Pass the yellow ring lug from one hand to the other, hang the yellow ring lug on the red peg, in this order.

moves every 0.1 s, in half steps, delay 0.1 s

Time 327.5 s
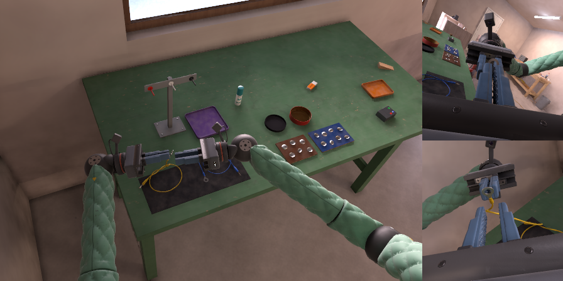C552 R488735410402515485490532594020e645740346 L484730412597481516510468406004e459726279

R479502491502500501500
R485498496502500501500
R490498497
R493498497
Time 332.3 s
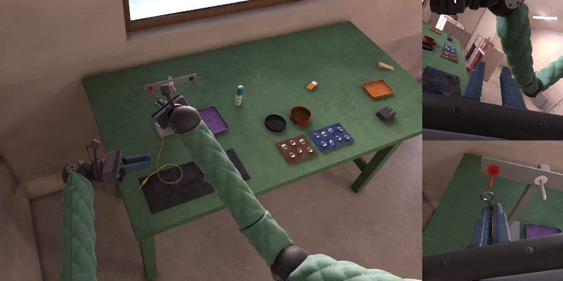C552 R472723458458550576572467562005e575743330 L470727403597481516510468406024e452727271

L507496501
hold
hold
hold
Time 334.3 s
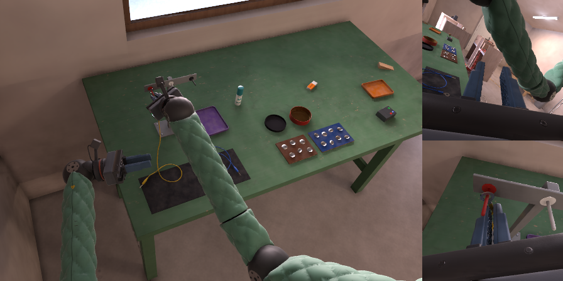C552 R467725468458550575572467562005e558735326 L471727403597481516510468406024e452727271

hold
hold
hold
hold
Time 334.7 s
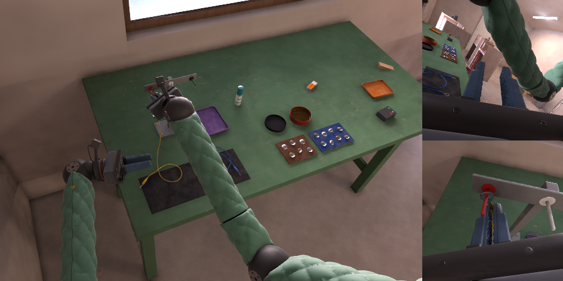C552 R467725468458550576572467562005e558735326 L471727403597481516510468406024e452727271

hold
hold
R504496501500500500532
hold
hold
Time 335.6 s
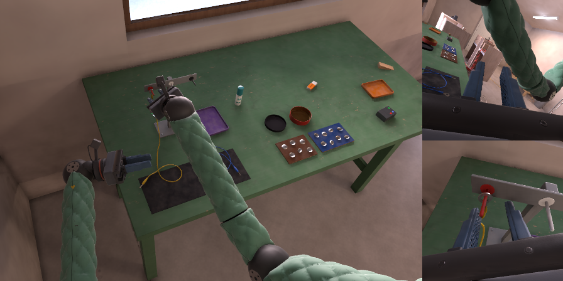C552 R467725469458551575572467562037e558735327 L471727403597481516510468406024e452727271

R506494492
R509490489
R512484482
R518478471
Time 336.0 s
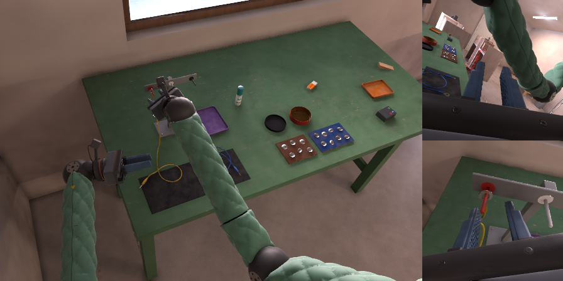C552 R468725467458550575572467562037e559736325 L471727403597481516510468406024e452727271

R524470460
R530464450e509514482
R534458442e512518479
R535460444
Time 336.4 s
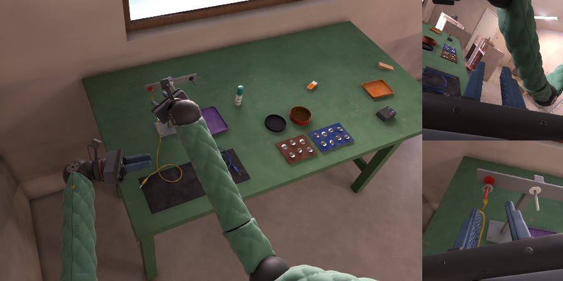C552 R474718457458550576572467562037e561742318 L471727403597481516510468406024e452727271

R530464450
R524470460
R517478473
R513488484
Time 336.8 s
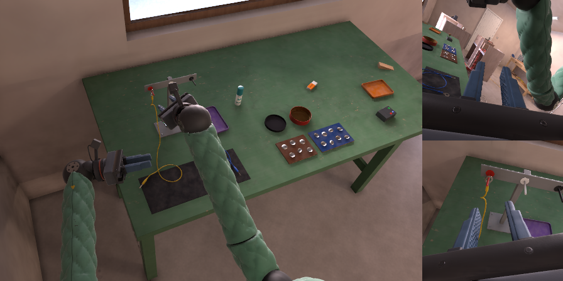C552 R479711448458550576572467562037e561744312 L471727403597481516510468406024e452727271

hold
R504496498
Re503496515
hold
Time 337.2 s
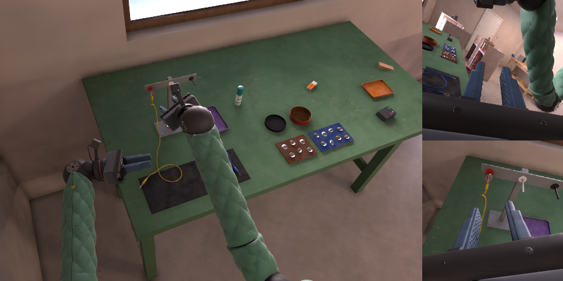C552 R480710446458551575572467562037e561745311 L471727403597481516510468406024e452727271

hold
hold
hold
hold
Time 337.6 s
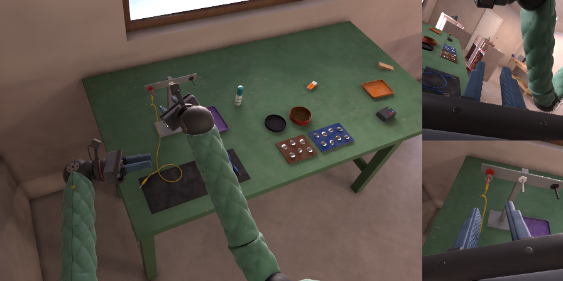C552 R480710446458551575572467562037e562745312 L471727403597481516510468406024e452727271

hold
hold
hold
hold
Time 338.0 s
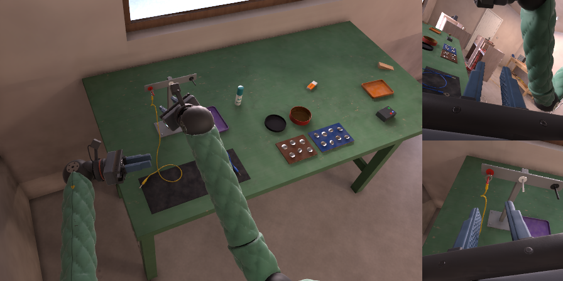C552 R480710446458551575572467562037e562745312 L471727403597481516510468406024e452727271

hold
hold
hold
hold
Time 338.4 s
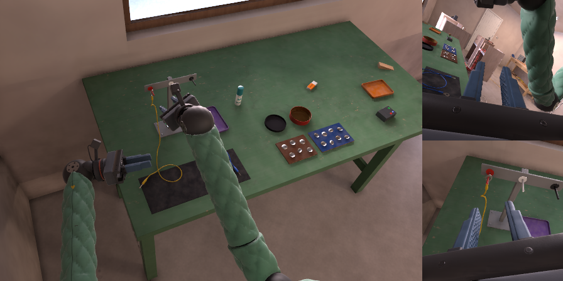C552 R480710446458551575572467562037e562745312 L471727403597481516510468406024e452727271

hold
hold
hold
hold
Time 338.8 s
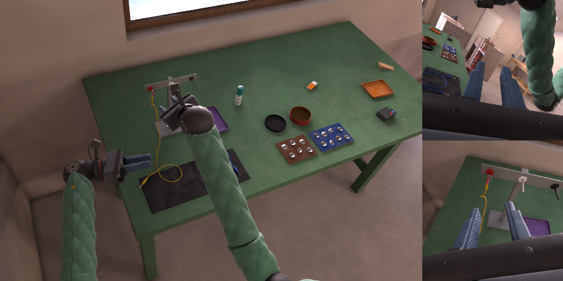C552 R480710446458551575572467562037e562745312 L471727403597481516510468406024e452727271

hold
hold
hold
hold
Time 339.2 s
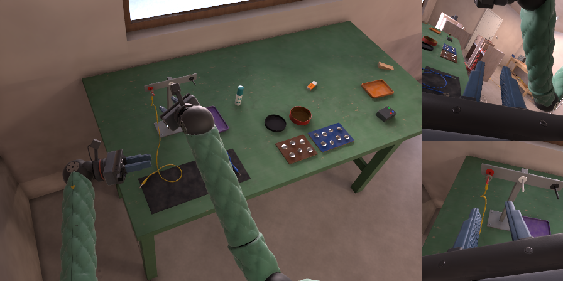C552 R480710446458551575572467562037e562745312 L471727403597481516510468406024e452727271

done
